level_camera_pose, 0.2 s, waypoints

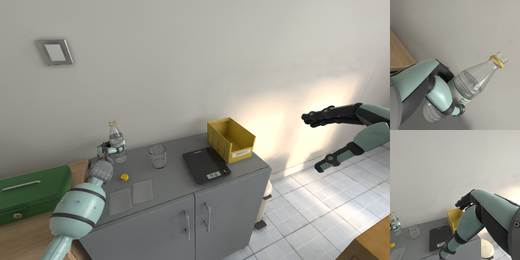R 232 178 267, -63 66 41, 23 -35 91, 96, tips 15 -12 123, 21 106 124, 4 106 125, -13 107 122. L -373 458 644, 34 21 92, 94 -1 -34, 53, tips 14 -15 124, 21 -82 126, 4 -83 125, -13 -82 121. Camera 551, 0 50 86, 100 0 0
R558544317437566541523465591096t500500500i500500500m500500500r500500500 L407615411534521592594499466053t500500500i500500500m500500500r500500500

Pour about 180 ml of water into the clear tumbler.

R558544316437566541523465591096 L412607408538526589591509459038t502479496i500512499m500507499r500503500
